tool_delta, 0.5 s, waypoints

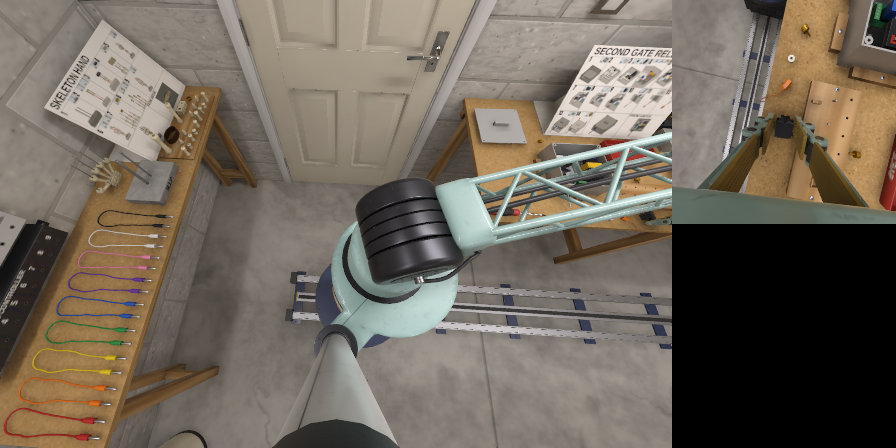R 1116 777 339, -19 98 0, -2 0 100, 38. Base. Head -45 69. Camera 1627, 0 93 36, 100 0 0

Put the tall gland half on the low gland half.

R500501501500500500462 B500500500
